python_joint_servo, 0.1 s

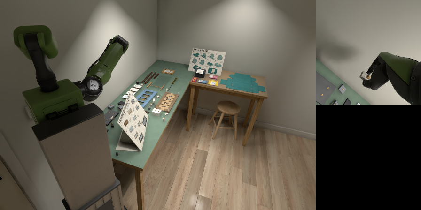R joints -44 125 82 14 93, 572 -493 373, 17 -25 -95, 88 47 4, 8, tips 16 30 125, 16 61 126, 7 44 67, -10 42 59. Torso joints 864. Base. Camera -728 142 1072, 60 -57 -57, -68 -73 2
arm.servo_j([-0.776, 2.178, 1.428, 0.242, 1.625])
arm.gripper.move(0.008)
arm.move_thumb(0.016, 0.030, 0.125)
arm.move_index(0.016, 0.061, 0.126)
arm.move_middle(0.007, 0.044, 0.067)
arm.move_ring(-0.010, 0.042, 0.059)
torso.move(0.864)
base.move(0.000, 0.000, 0.000)

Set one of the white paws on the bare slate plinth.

arm.servo_j([-0.768, 2.178, 1.421, 0.256, 1.626])
arm.gripper.move(0.000)
arm.move_thumb(0.016, 0.035, 0.124)
arm.move_index(0.017, 0.056, 0.124)
torso.move(0.836)
